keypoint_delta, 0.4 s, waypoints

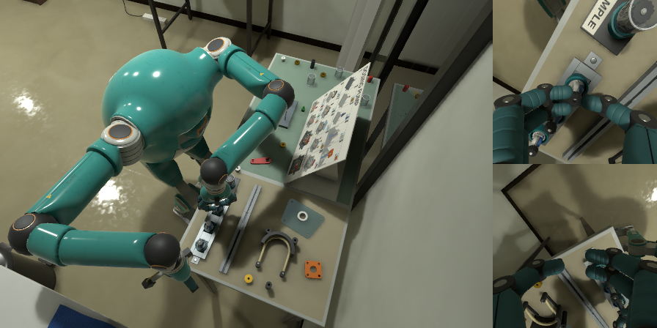R -173 847 155, 0 100 0, -66 0 75, 24, tips 0 -21 130, 12 20 131, -12 20 131. L -100 910 378, -6 100 1, 98 5 18, 9, tips 0 16 130, 12 -10 131, -12 -11 131. Base. Camera 965, 0 86 51, 100 0 0

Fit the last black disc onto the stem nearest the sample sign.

R500500500500500500500500500t500501500i500499500m500500500 L500506500491500498509501501t500497499i500502499m500503499 B500500500
